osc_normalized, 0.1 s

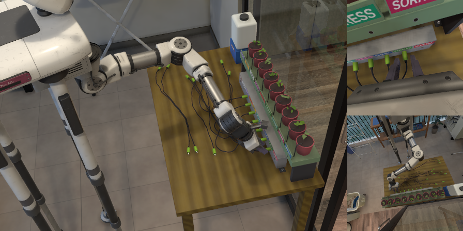R 727 -426 47, 54 -18 -82, -33 -95 0, 29. Base. Camera 37 -1233 1335, 27 64 -72, 88 -47 -10

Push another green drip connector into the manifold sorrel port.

[-0.052, 0.067, 0.082, -0.001, 0.000, 0.081, 0.48, 0.000, 0.000, 0.000]
